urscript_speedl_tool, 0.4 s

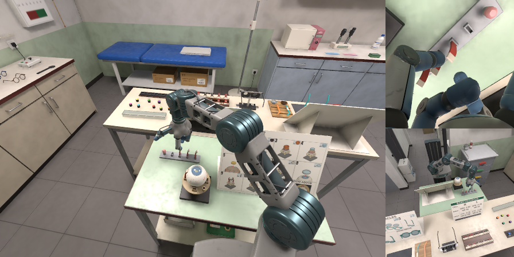R -58 620 534, 0 100 0, 15 0 99, 25, tips 0 -22 157, 126 0 136, 0 22 158, 24 0 98. Base. Camera 733, 0 69 72, 100 0 0

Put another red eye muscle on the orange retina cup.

speedl(in_tool([0.003, 0.000, 0.062, 0.00, 0.00, 0.07]), a=5)
rq_move(214)
set_thumb([0.000, 0.000, 0.000])
set_index([0.000, 0.000, 0.000])
set_middle([0.000, 0.000, 0.000])
set_ring([0.000, 0.000, 0.000])
set_base([0.000, 0.000, 0.000])
